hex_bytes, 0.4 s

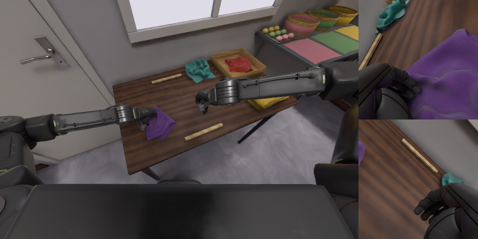R 100 437 341, 1 100 0, -35 1 94, 50, tips 13 8 104, 17 71 105, 3 71 105, -10 71 102, -23 72 92. L -155 563 344, 1 100 2, -51 2 -86, 54, tips 12 -6 105, 17 -73 105, 4 -73 105, -11 -73 102, -23 -74 92. Base. Head 0 58. Camera 1336, 0 85 53, 100 0 0

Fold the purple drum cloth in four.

8008008008008008005F68008008008008008008008008008008008008008008007FB7C57FD800800800B0B7FC7A57FC8008BD8028008CA8018008B780180287F802800800800800800
